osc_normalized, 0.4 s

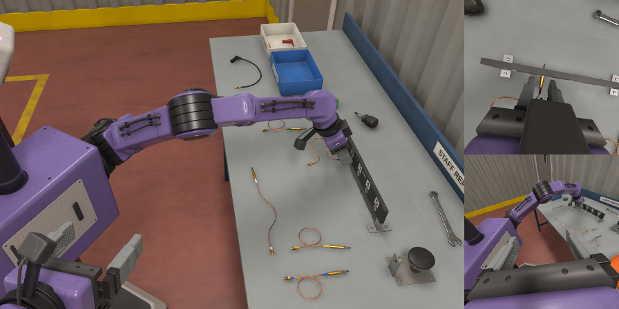R 386 -60 362, -26 90 -35, 96 28 2, 94. L 572 605 58, 39 29 -87, 59 -80 0, 30. Camera 706 -239 819, -37 63 -69, 87 50 -1

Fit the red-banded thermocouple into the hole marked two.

[0.001, 0.000, 0.000, 0.000, 0.000, 0.000, -1.00, -0.043, -0.031, 0.089, 0.000, 0.000, 0.000, -0.08]
